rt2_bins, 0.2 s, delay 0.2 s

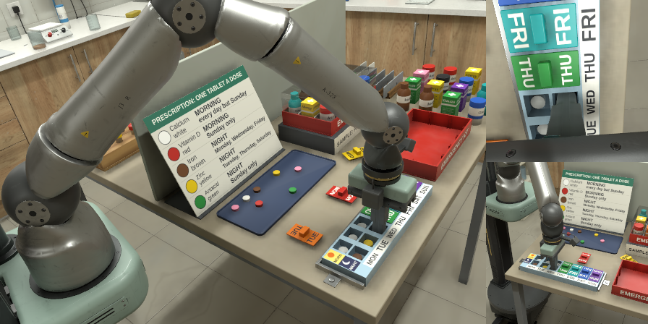R 529 -302 847, 0 0 -100, 19 -98 0, 0. Camera 1 -662 1412, 47 71 -53, 78 -61 -13

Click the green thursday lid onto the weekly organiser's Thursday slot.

0 128 129 136 128 128 128 255
